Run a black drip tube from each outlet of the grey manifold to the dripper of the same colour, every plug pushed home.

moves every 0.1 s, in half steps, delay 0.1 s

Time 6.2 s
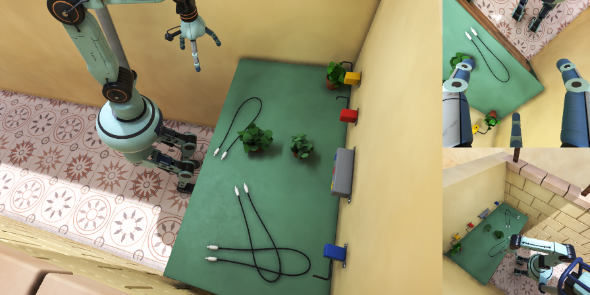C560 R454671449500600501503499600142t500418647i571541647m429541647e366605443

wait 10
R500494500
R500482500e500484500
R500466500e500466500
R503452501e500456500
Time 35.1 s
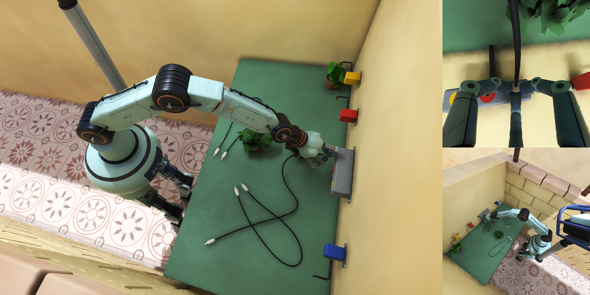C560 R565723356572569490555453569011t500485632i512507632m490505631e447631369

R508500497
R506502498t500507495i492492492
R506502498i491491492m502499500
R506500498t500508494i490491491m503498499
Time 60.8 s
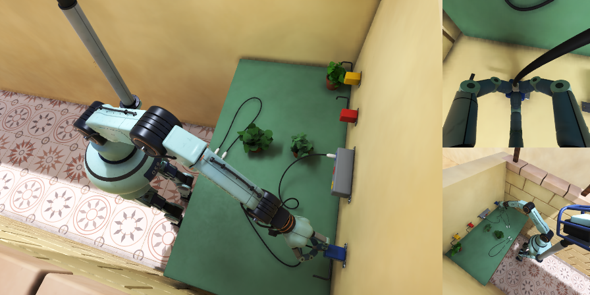C560 R542723277564568464561484577009t500484632i513506633m492504629e438633337

Rt500498500i502501500m498501500
Rt500496500i504502500m496503500
Rt500490500i510506500m488507501
Rt500485500i513508500m485509503
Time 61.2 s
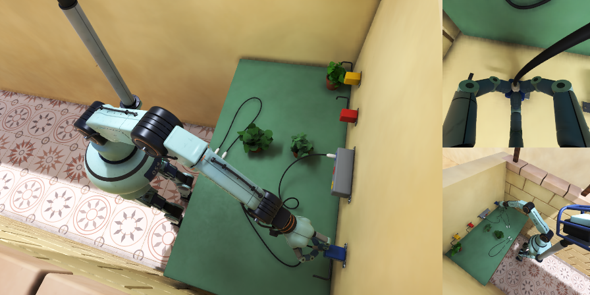C560 R542723277564568464561484577013t500482633i514507633m491505629e439633337

Rt500491500i509506500
Rt500497500i504503500m489507503
R500500500i500501500m490506503
R494498502t500501500m490507504
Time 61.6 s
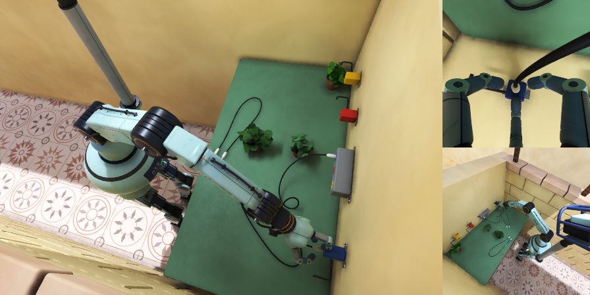C560 R542723277564568464561484577038t500470633i526514633m481511630e439633337

R491496504501500502500t500501500m489507505
R487502502505504504500
R487502499506506505500m497502502
R489502498503508505500m503498499
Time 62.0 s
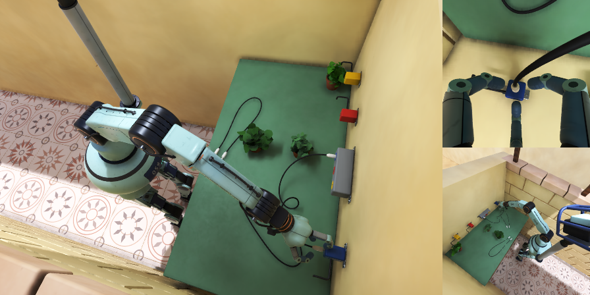C560 R540723278562570464563483576046t500471633i525514633m470518634e438631338

R490502500501510504500m506497498
R491502501499512503500m505497498
R494502499500510500500
Rm501499500
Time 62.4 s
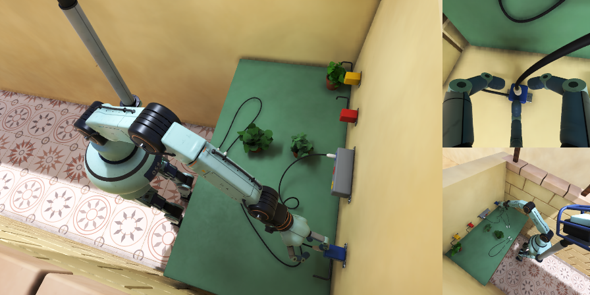C560 R538723278558572461568484571042t500471633i525514633m474515633e438630339

R499500498
hold
hold
hold
R502502499499496488500t500505500i496498500m504497500
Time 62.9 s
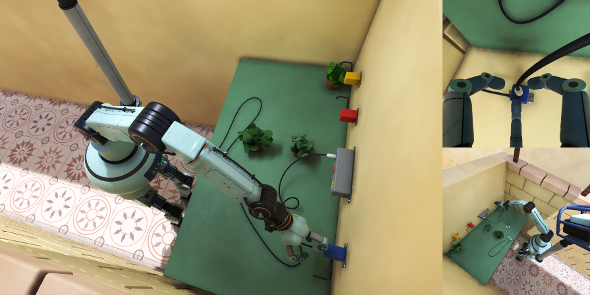C560 R537724277557572460569484570042t500471633i525514633m475514633e438630339

R503504501499490474500
R502504499498488470500t500505500i496498500m505498500
R500504500497490468500t500503500i496497500m505498500
R501504502499490467500t500503500i496497500m505498500
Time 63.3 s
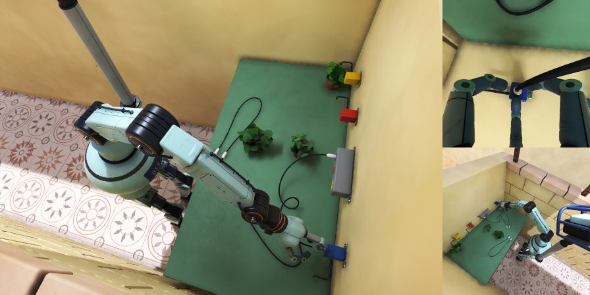C560 R538724277571560464561473575032t500477633i521512633m479512633e436630336

R503502501499490467500t500503500i496497500m504497500
R502504499499490467500t500503500i495498500m504497500
R502504499496492466500t500504500i495498500m504497500
R503504501496492466500t500504500i495498500m505497500
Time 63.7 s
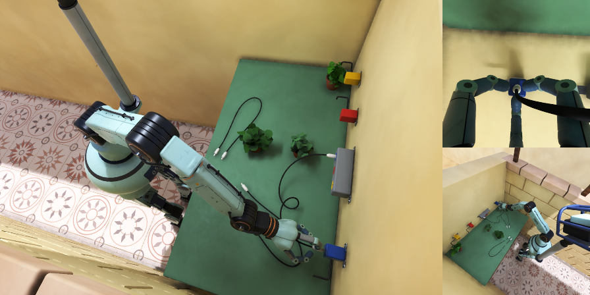C560 R539724277586540468547461579021t500480633i516509633m484509633e436635332

R502504499496492469500t500504500i496497500m505498500
R499502498498496480500t500504500i496497500m505498500
R500500500t500505500i496497500m500500499
Rt500505500i499500500
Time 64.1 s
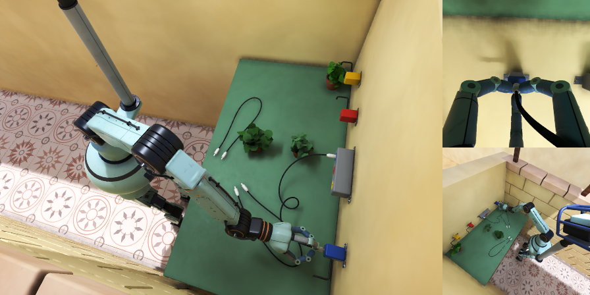C560 R539723277593523471537455581011t500485633i511506633m489507634e437640329

Rt500505500
Rt500503497i494497496m507496496
R502498499502500506500t500509492i485491488m515491489
R503496501502502511500t500514488i479487481m521488482
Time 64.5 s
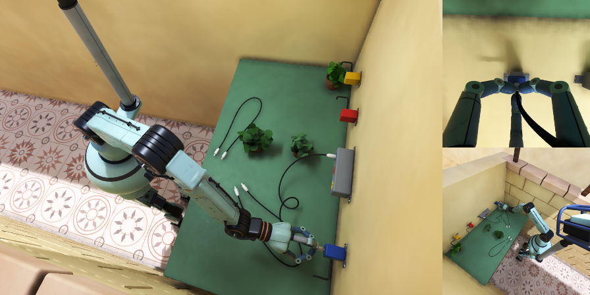C560 R539724277593523471537455581009t500489633i511507633m488507632e437641329

R504498499501502509500t500513490i481489484m519489485
R511500498
R515500497t500514489i479488482m521488483
R517502496t500516487i477488479m522487481
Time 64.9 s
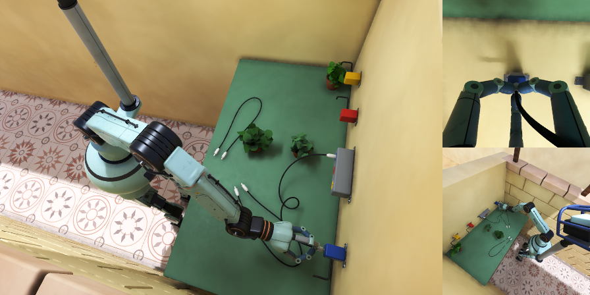C560 R539723277591528470540456580008t500489633i511505633m488506632e437639330

R517504496i476487478m523487480
R515504494
R514504493
R511502495
